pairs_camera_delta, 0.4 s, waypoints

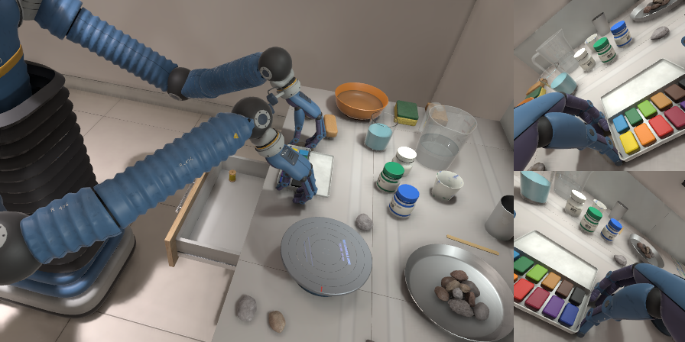R 79 44 902, -4 62 78, 92 32 -21, 34, tips 15 17 144, 24 66 142, 6 66 142, -10 67 137. L 122 -78 1039, -11 82 56, -99 -13 0, 32, tips 16 -17 145, 24 -64 142, 6 -65 141, -10 -67 137. Camera 1011, 6 -73 -68

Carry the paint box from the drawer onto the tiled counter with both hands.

R: position x=-2 y=-10 z=-23 rotation rx=+0.2 ry=-0.6 rz=-0.4 grip=+40 thumb thumb_x=+1 thumb_y=-23 thumb_z=-3 index index_x=+0 index_y=+18 index_z=+1 middle middle_x=+0 middle_y=+17 middle_z=+0 ring ring_x=+0 ring_y=+17 ring_z=+0 | L: position x=+4 y=-23 z=-8 rotation rx=-0.3 ry=+0.1 rz=+0.3 grip=+43 thumb thumb_x=+1 thumb_y=+22 thumb_z=-3 index index_x=-1 index_y=-20 index_z=+1 middle middle_x=+0 middle_y=-23 middle_z=+0 ring ring_x=+0 ring_y=-17 ring_z=+0
